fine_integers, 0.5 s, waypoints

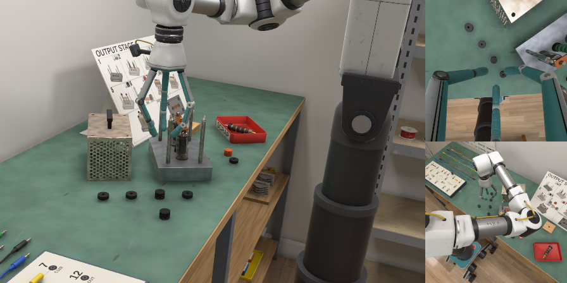R 421 -82 169, 0 -1 -100, -56 -83 1, 36, tips 0 -24 199, 21 12 199, -21 12 200. Base. Camera 8 906 560, 27 -89 -36, -94 -32 9
42125,-8161,16858,29933,-9197,14,3570,0,-2401,19937,2095,1217,19933,-2124,1221,19961,0,0,0

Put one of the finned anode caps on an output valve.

41967,-7290,1768,30517,-7168,-17,3610,0,-2311,19939,2014,1173,19938,-1991,1127,19966,9,-9,2
